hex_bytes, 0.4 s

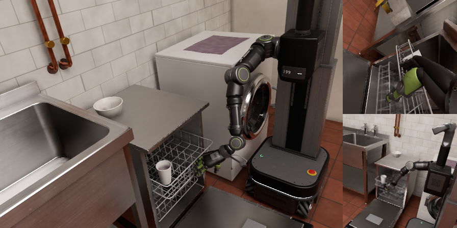R 65 895 972, -29 93 22, -92 -21 -32, 83, tips 16 -2 114, 25 99 110, 6 102 115, -11 101 110, -29 98 91. Camera 1175, -6 50 87, 99 12 0

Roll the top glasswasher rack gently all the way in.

58F9F693183F72A9A9000800800800800800800800800800800800800800800800
